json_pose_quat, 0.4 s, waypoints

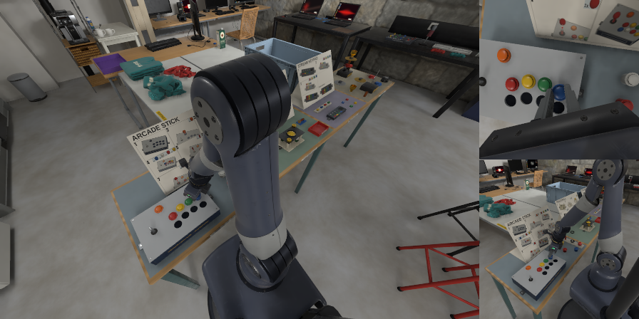R 392 93 93, 26 19 -95, 59 -81 0, 23. Camera 7 114 711, 55 -33 -77, -51 -86 0
{"arm": {"position": [0.392, 0.093, 0.093], "rotation": [0.051, -0.939, -0.305, -0.154], "gripper": 0.023}}

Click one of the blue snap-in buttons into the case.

{"arm": {"position": [0.392, 0.093, 0.083], "gripper": 0.015}}
